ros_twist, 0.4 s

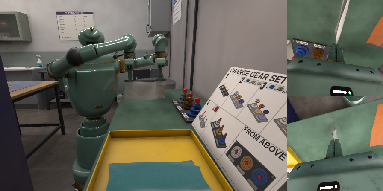R 480 94 176, 1 0 -100, -83 56 -1, 2. L 576 242 175, 0 0 -100, -83 55 0, 2. Base. Camera 1271 -376 322, -79 56 -26, 58 81 -1

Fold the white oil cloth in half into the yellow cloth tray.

right_twist: {linear: {x: 0.000, y: 0.000, z: 0.000}, angular: {x: 0.00, y: 0.00, z: 0.00}}
right_gripper: {position: 0.000}
left_twist: {linear: {x: 0.000, y: 0.000, z: 0.000}, angular: {x: 0.00, y: 0.00, z: 0.00}}
left_gripper: {position: 0.000}
cmd_vel: {linear: {x: 0.004, y: -0.001}, angular: {z: -0.001}}
